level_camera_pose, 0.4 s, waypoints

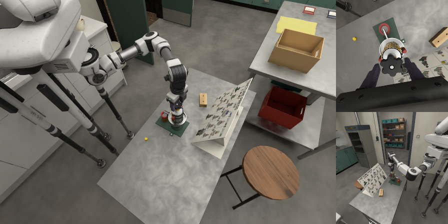R 16 686 490, 0 100 0, 66 0 75, 63. Base. Camera 928, -4 84 54, 100 5 0
R504672373500600500566500575063 B500500500

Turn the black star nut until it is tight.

R504672373500600500488500599063
